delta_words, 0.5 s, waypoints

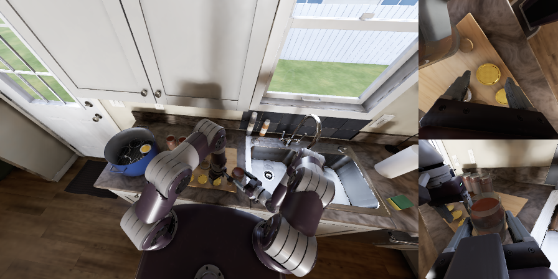R 178 778 343, -59 25 76, 79 0 61, 75. L 46 825 348, 0 100 0, -81 1 -58, 75. Base. Camera 893, 0 78 62, 100 0 0

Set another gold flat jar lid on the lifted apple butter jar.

R up 1 tipaway 0 close 11 L left 2 down 31 away 1 B500500500
